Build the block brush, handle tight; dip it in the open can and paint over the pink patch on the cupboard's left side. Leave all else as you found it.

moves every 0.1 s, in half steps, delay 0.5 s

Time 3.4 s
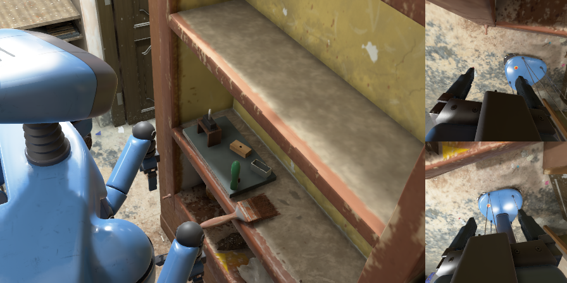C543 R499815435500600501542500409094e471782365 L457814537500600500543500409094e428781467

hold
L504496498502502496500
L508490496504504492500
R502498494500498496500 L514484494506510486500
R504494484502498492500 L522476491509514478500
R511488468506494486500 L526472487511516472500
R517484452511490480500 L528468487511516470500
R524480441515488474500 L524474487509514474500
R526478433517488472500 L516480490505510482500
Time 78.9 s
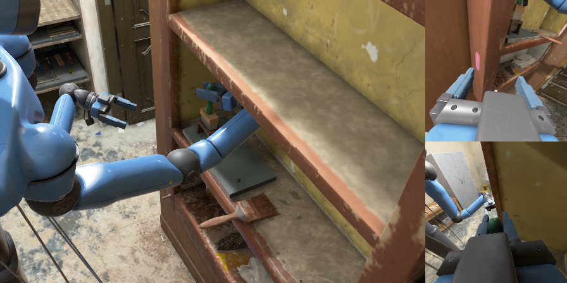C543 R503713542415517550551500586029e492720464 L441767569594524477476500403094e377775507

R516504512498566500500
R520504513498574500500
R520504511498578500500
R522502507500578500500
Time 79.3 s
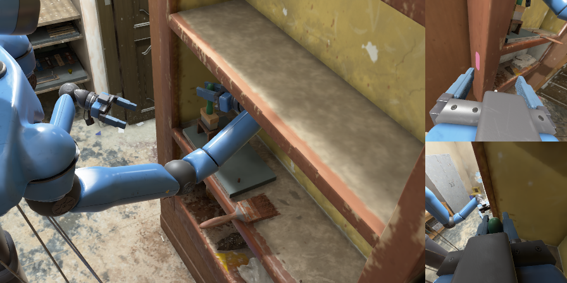C543 R505713544425518564565500576029e490727461 L441767570594524477476500403094e377775507

R522502503500578502500
R522502499500576502500
R520502497500572502500
R518502495500568502500
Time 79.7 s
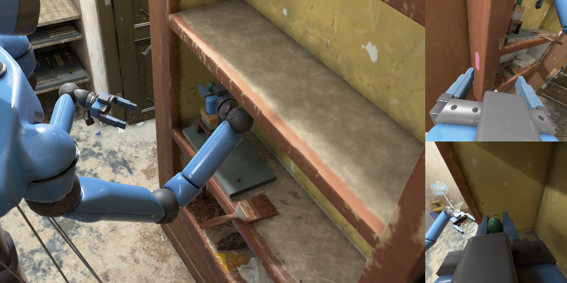C543 R508713546467518592594500534029e479747452 L441767569594524477476500403094e377775507

R516502492500566500500
R516502488500566500500
R514502486500566502500
R514502486500568502500
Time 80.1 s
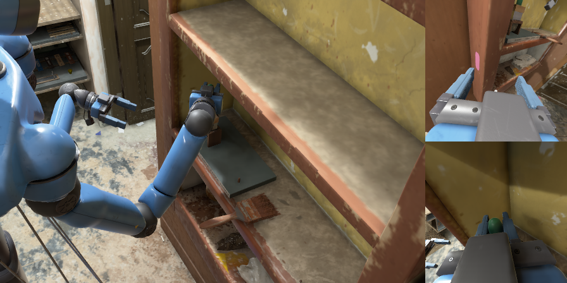C543 R513713547522518596597500478029e464759449 L441767569594524477476500403094e377775507

R512502484500570502500
R509502482500574500500
R507500480500576500500
R503500480500572500500
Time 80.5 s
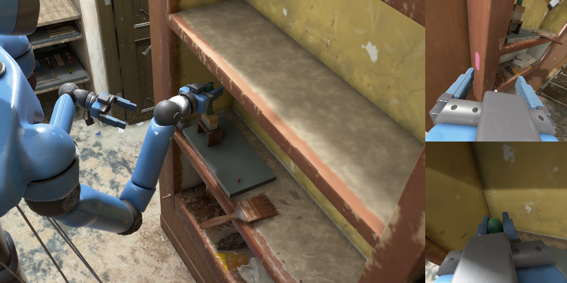C543 R517713544565517574575499434029e452761453 L441767569594524477476500403094e377775507

R499500482500558500500
R498500488500540500515
R498500492500520500500
R498500496
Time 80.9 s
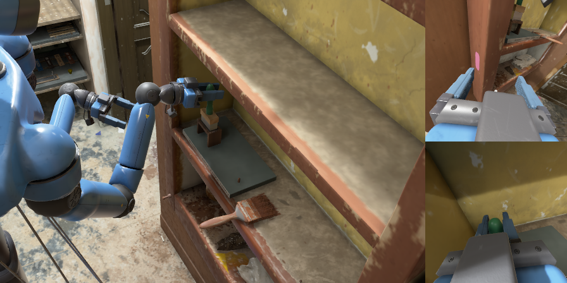C543 R520713541594517530531500405029e446756464 L441767569594524477476500403094e377775507

hold
R498500498500500502500
hold
R500498502
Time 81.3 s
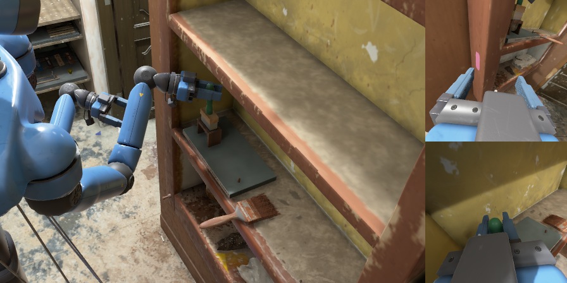C543 R520713538598517493493499400029e444746476 L441767570594524477476500403094e377775507

hold
hold
hold
R498500502500488502500
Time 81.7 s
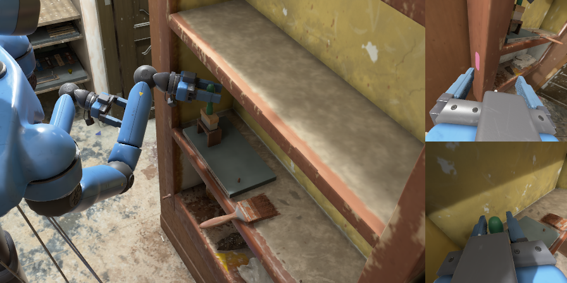C543 R519713537598518492492500400044e444746476 L441767569594524477476500403094e377775507

R494502506500472506503 L500498498
R486506508500454510500 L508492490
R480508507498436514506 L519482481500502498500
R476512503496428514500 L533466465498502496500
R474516497494426514503 L549452451498504494492
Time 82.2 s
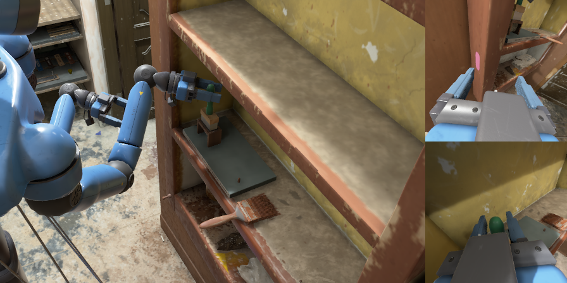C543 R520713538598518492492499400044e444745476 L441767570594524477476500403094e377775507

R476522491492426514500 L562442440498504492500
R480526485492428512500 L568436434498502490482
R485532482490428510500 L570434430498498488500
R489538478488428510505 L572436430498494486489
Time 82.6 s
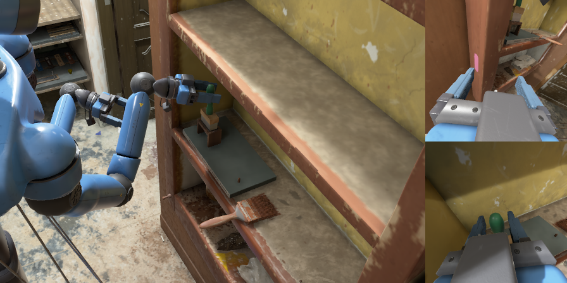C543 R517715540593525525526499403050e444754468 L443765568594524476475500403094e377775506

R497544472486426508500 L578436434498486484500
R505552468484424508503 L584438442497476482492
R513554470484428506500 L579448460497466482500
R519554473486434502500 L569460480496462484500
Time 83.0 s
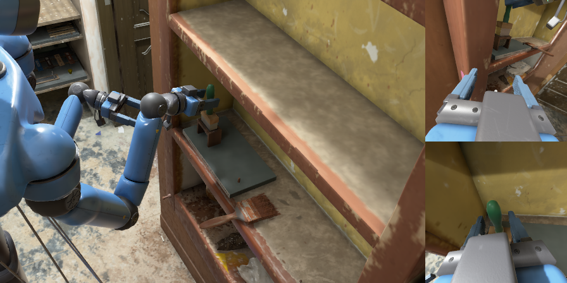C543 R511719538564535568573500432053e450761454 L456753555595518474473500404076e375775502

R521552477488442500500 L558468492498462488500
R518544485490454500500 L546472497500466492500
R518538491492462500500 L538472497500470496500
R516536490492464498503 L534472497500470500497
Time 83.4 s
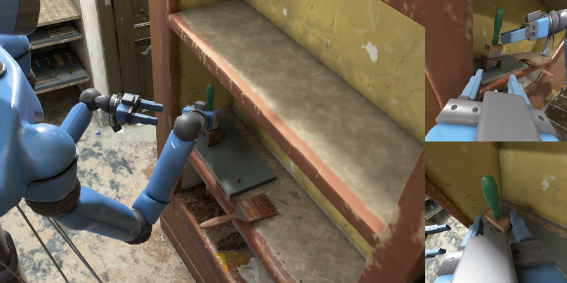C543 R510728532517546587598499481061e462762445 L473739541598507484484501401057e369775498

R514528490494472498500 L536472495498468504497
R512520494496482498500 L536470495498466506500
R510516496496488498500 L536466497496464508500
R504508498498494500500 L538458495494460512500
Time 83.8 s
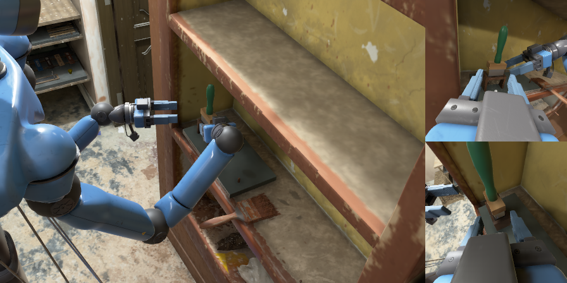C543 R514739527479553582597500525061e473756443 L486732537599498511511499401057e366775501

R500502500500498500500 L540454493492456516500
R500500500 L536454491489456518500
L530458489489458518500
L520468491492470512500
